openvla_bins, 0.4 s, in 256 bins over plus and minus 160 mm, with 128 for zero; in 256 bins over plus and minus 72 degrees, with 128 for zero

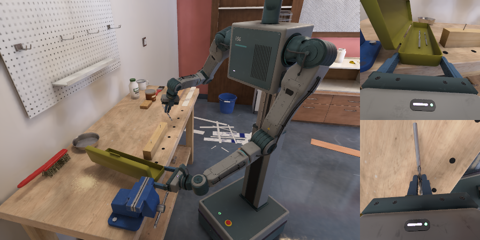R -86 -62 1389, -25 71 66, 94 1 34, 9. L -98 264 987, -88 -6 47, 45 -46 77, 99. Camera 737, -3 -87 -50

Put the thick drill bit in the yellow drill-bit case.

95 155 67 124 106 122 0 128 128 128 128 128 128 208
